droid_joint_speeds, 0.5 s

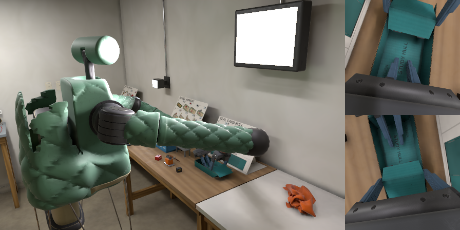R joints 79 28 -104 91 -90 54 -30, 789 18 59, -1 33 -94, 100 2 -1, 107. L joints 73 43 -102 91 -73 41 -57, 787 129 17, 1 -58 -82, -100 -1 0, 21. Torso joints 844. Base. Camera -207 -1162 832, 48 83 -27, 86 -51 -4

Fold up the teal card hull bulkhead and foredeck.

[0.05, 0.07, 0.03, 0.07, 0.03, 0.05, -0.01, 0.04, 0.00, 0.00, 0.00, 0.00, 0.00, 0.00, 0.00, 0.80, 0.000, 0.000, 0.000, -0.002]
